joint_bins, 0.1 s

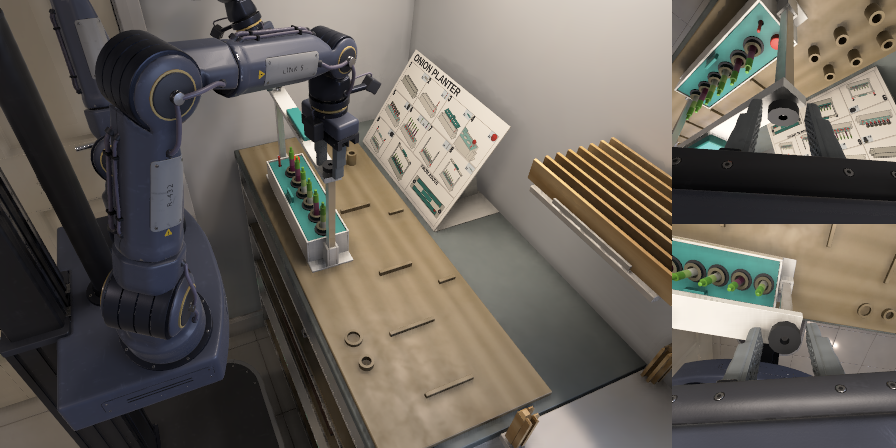R joints -58 28 -35 88 -1 76 11, 421 -37 287, 0 2 -100, 25 -97 -2, 41. L joints -11 0 -27 99 2 64 114, 422 317 290, 29 -29 -91, 72 70 1, 41. Torso joints 583. Base. Camera 144 -745 854, 28 67 -69, 93 -38 0

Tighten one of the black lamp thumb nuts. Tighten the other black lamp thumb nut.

128 129 128 126 128 130 129 96 126 133 130 123 120 135 136 94 128 128 128 128
